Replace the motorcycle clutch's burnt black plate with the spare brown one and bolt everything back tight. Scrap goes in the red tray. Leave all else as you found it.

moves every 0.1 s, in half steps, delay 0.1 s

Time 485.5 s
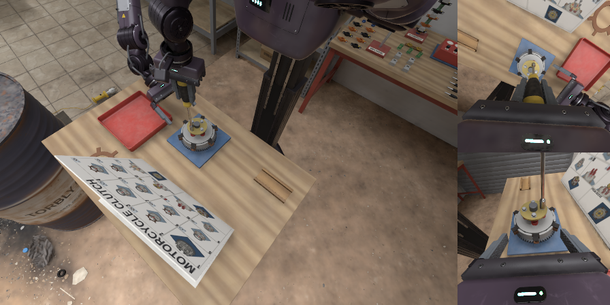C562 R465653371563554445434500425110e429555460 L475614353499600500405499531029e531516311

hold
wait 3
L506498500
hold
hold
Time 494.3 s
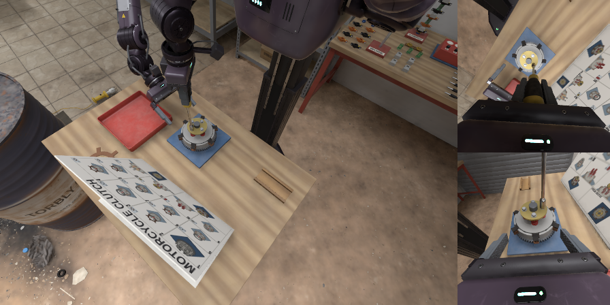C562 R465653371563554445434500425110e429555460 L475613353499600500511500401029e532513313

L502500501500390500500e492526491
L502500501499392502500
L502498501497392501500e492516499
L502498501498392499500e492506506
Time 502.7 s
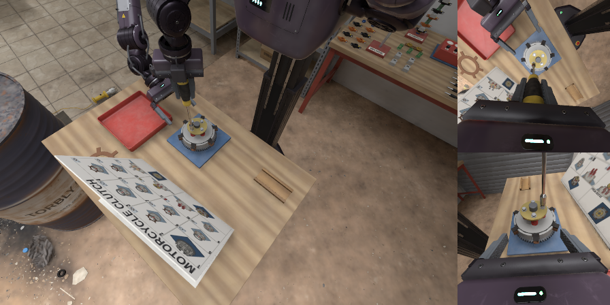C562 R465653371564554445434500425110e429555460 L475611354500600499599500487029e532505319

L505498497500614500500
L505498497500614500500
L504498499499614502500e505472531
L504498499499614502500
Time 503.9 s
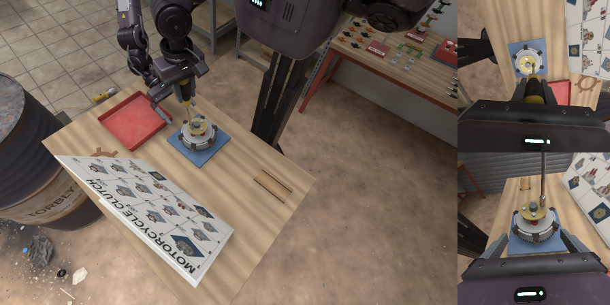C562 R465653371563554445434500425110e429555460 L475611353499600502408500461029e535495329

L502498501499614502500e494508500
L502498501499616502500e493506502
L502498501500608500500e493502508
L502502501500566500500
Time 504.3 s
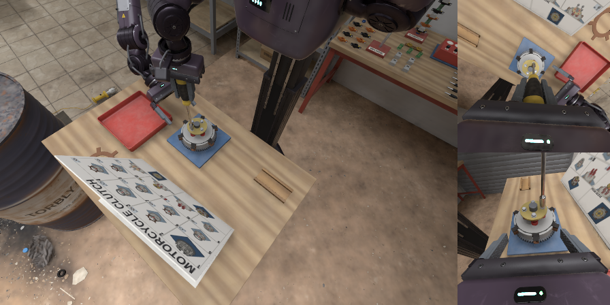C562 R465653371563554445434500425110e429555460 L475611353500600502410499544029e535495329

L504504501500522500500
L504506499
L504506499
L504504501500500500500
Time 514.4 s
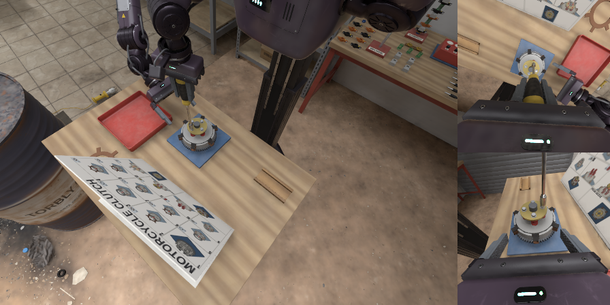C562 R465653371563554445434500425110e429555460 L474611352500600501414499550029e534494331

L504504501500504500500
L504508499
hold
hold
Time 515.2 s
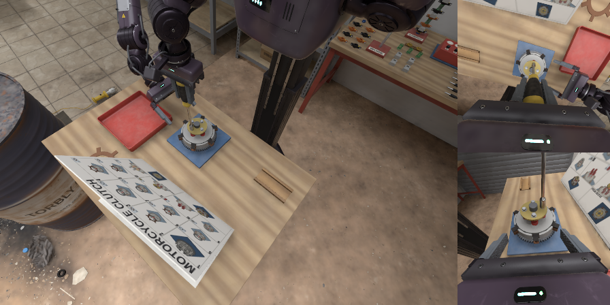C562 R465653371563554445434500425110e429555460 L475613353500600501405499532029e534497327

L505498497502390501500
L506498500502390501500
L506498502500390500500
L505498504500388500500
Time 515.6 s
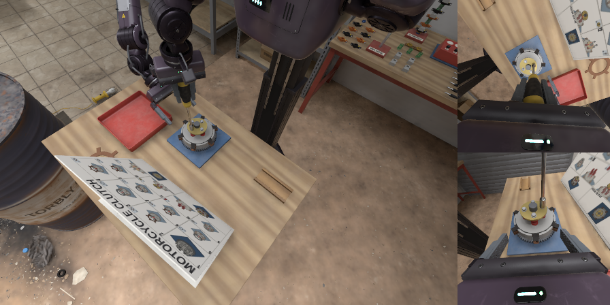C562 R465653371563554445434500425110e429555460 L475613352499600502413500451029e534503319

L503498503500388500500
L503498503500388500500
L504498501501388503500
L504498501501390503500e495528484
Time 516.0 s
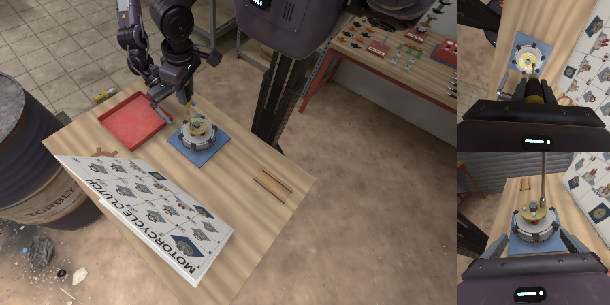C562 R465653371563554445434500425110e429555460 L475612353499600500469500405029e533509315

L501498503499390502500
L501500503500388500500
L501500503500390500500
L501498503500390500500e491516501
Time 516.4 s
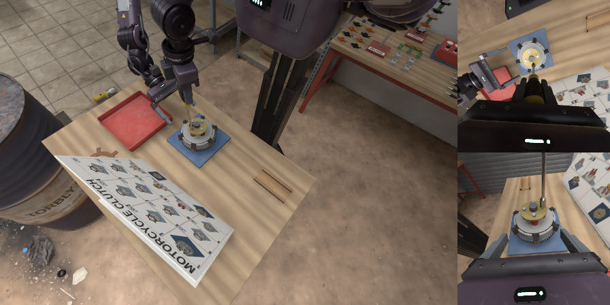C562 R465653371563554445434500425110e429555460 L475613353499600500560500420029e531517311

L501498503500388500500e493502508
L502498501498388499500e494494511
L502498501497388501500e491502510
L502498501497388501500e494500506
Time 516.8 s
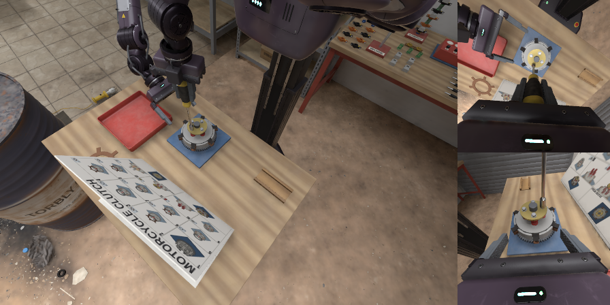C562 R465653371563554445434500425110e429555460 L475613354500600499600500492029e530518312

L501498498500390500500e494502504
L501498498500390500500e496498505
L503498499500388500500e497502503
L503498499500388500500e497502503
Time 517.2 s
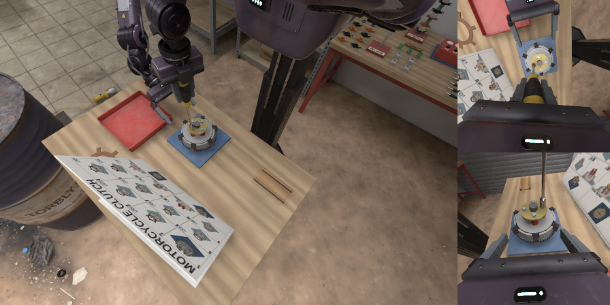C562 R465653371563554445434500425110e429555460 L474613354501600499572500569029e530518312

L503498497500390500500e498506499
L503496497500390500500e500500500
L503496497500398500500e499506497
L504488499500442500500
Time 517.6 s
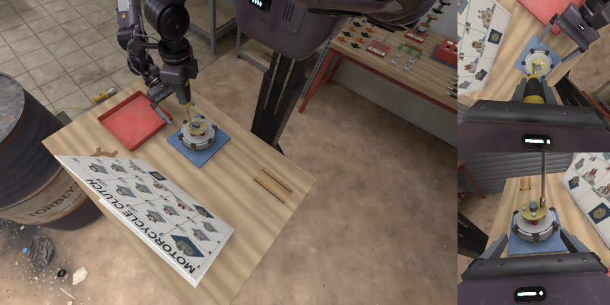C562 R465653371563554445434500425110e429555460 L474612353501600501507499600029e530518311

L504480501500498500500
L504480501500552500500e501474515
L503486503500590500500e502466521
L505492504498606499500e498468525
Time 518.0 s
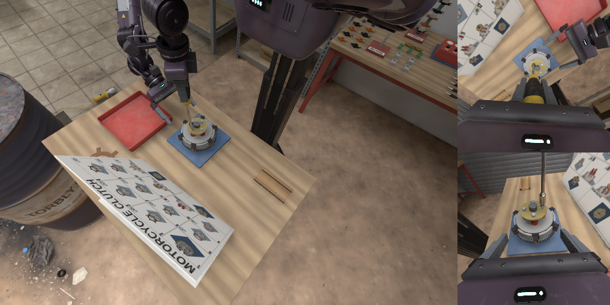C562 R465653371564554445434500425110e429555460 L474609353501600501508499600029e531514313

L507496504500608500500e499478516
L509498505500606500500
L509498505499606502500
L510498507499608502500
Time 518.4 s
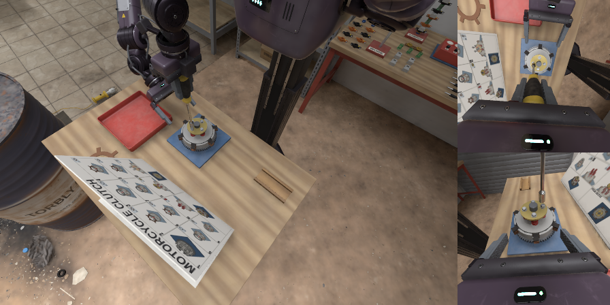C562 R465653371563554445434500425110e429555460 L475609354501600499571500570029e532510315

L513498511500608500500e505470525
L513498511500608500500e506468527
L513496511500608500500e507470523
L514496509499608502500e507472523
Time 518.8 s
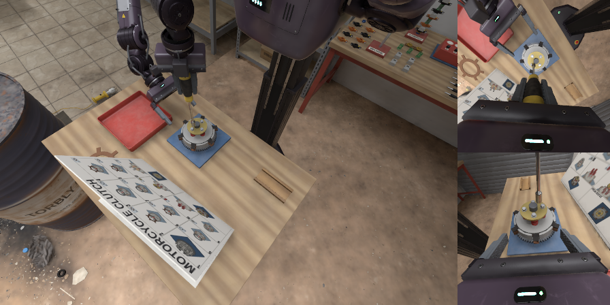C562 R465653371564554445434500425110e429555460 L477609356500600499599500485029e534502321

L514498509499608502500e509472526
L514498509500608500500e508474528
L514498509500606500500e508474528
L514498509499606502500
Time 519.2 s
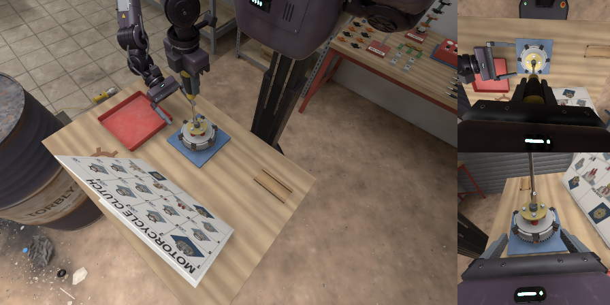C562 R465653371564554445434500425110e429555460 L479609358499600499564500423029e536497325

L514498509499608502500
L514498509500608500500
L512498508500608500500e505478537
L510498507500608500500e504486528
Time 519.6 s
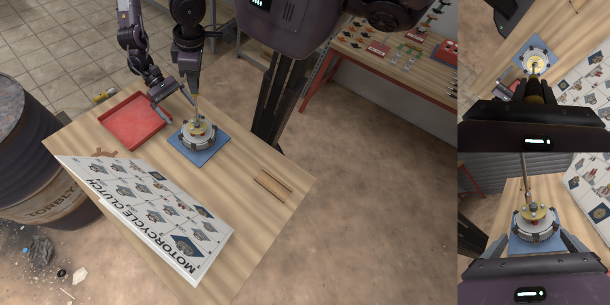C562 R465653371563554445434500425110e429555460 L482609360498600500478500403029e538490333

L509498505500608500500e500494515
L507498504500608500500e497502501
L505498504499608502500e497502503
L503498503499608502500e497502503
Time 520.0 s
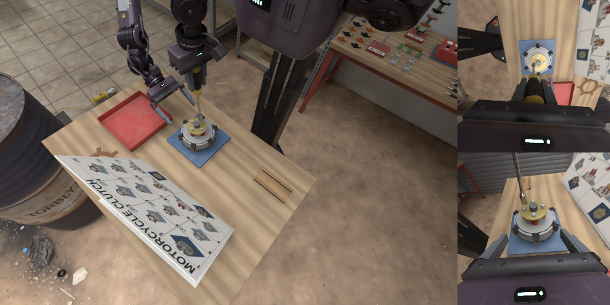C562 R465653371563554445434500425110e429555460 L483609361499600502413500450029e539489335

L503500503500608500500e492506498
L503510503500608500500e485514495
L502518501500600500500e481520494
L502516501500562500500e485516495
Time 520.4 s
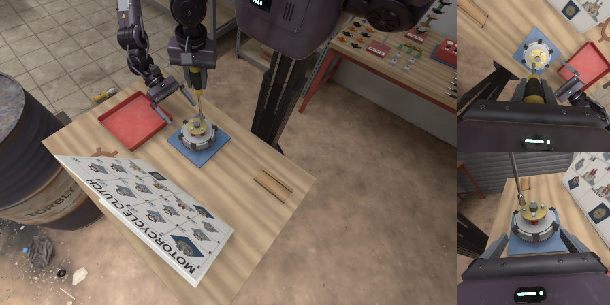C562 R465653371563554445434500425110e429555460 L483610362500600502402499520029e538490334

L502510501e490510499
L504504499499494502500e492508498
L504502499499480502500
L504504501500474500500
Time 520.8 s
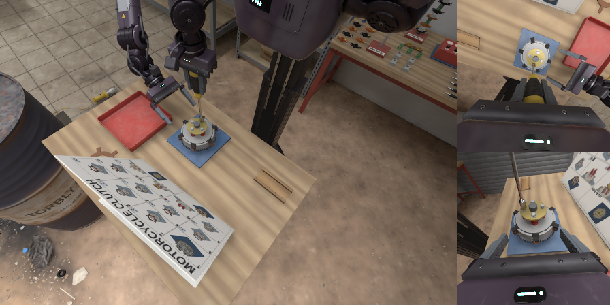C562 R465653371563554445434500425110e429555460 L482613362500600502410499543029e536492333

L504504501500476500500
L504502501500486500500
hold
hold
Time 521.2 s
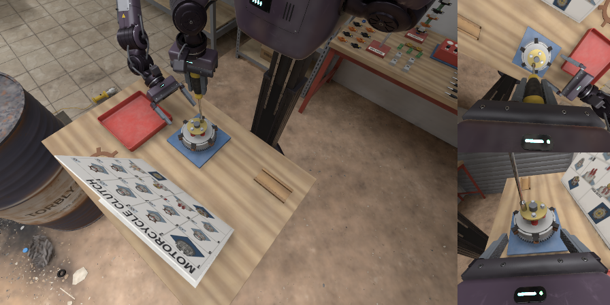C562 R465653371563554445434500425110e429555460 L482614362500600502404499528029e535493332

L504498499500452500500
L506498500500402500500
L506498500502384501500
L504498499502384501500
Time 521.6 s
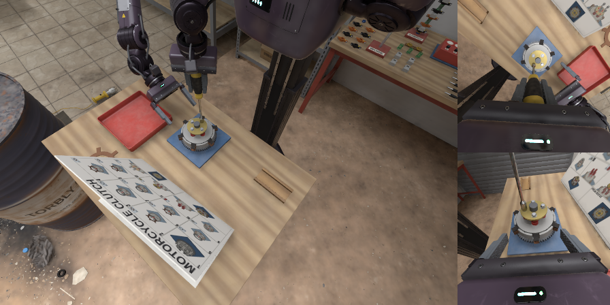C562 R465653371563554445434500425110e429555460 L483614362499600501402499482029e535497326

L504498501502384501500
L504498501502382501500e493528475
L503498503500382500500
L503498503500384500500
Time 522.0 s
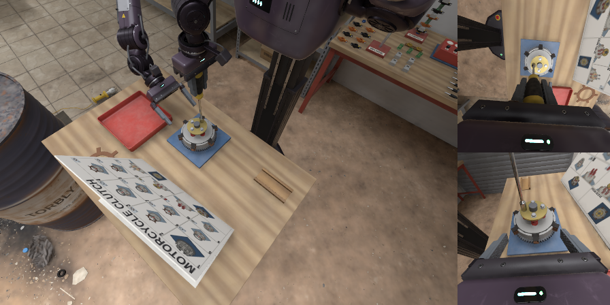C562 R465653371563554445434500425110e429555460 L483614362499600501443500418029e534502321

L504498501500384500500
L502498501502384501500
L502498501499384502500e492528485
L501498503499384502500
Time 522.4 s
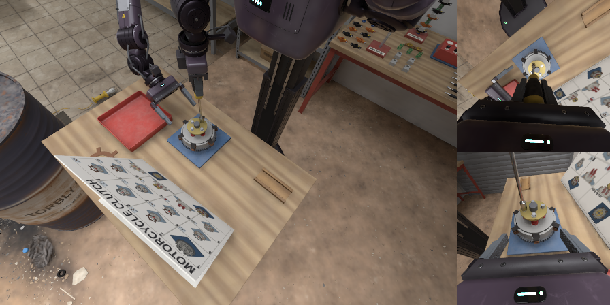C562 R465653371563554445434500425110e429555460 L483613362499600500538501407029e532511315

L501498503498382499500
L501498503498382499500e487528494
L502498501500384500500
L503498499500384500500e496510501
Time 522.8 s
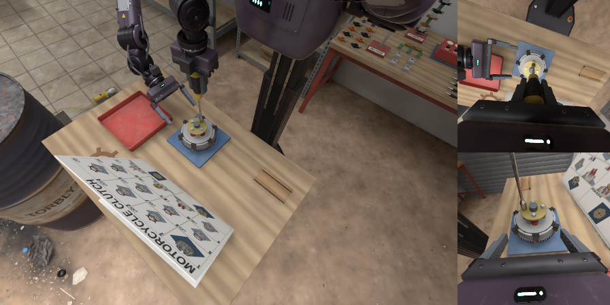C562 R465653371563554445434500425110e429555460 L483613363500600499592500461029e530516313

L501498498500384500500e494506506
L503498499500384500500e496498507
L503498499498382499500e494502504
L503500499498384499500e496498505
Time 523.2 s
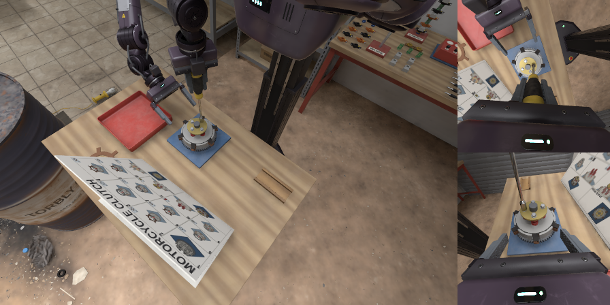C562 R465653371563554445434500425110e429555460 L482613363500600500588500547029e530518312

L503500499500384500500e497504501
L503498499500392500500
L503490499500440500500
L503482499500498500500e500504500
